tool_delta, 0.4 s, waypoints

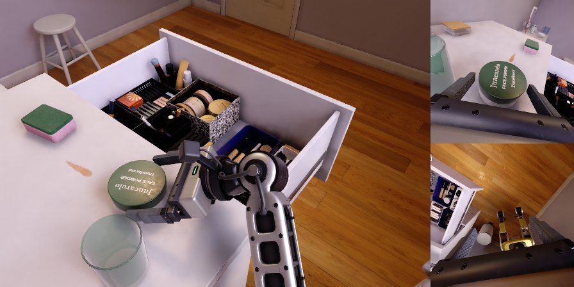R 514 235 541, 0 100 0, 100 0 9, 110. L -116 440 332, -89 41 21, 23 0 97, 110. Camera 729, 0 71 70, 100 0 0

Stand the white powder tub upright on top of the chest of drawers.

R500500500 L519500437500501500500
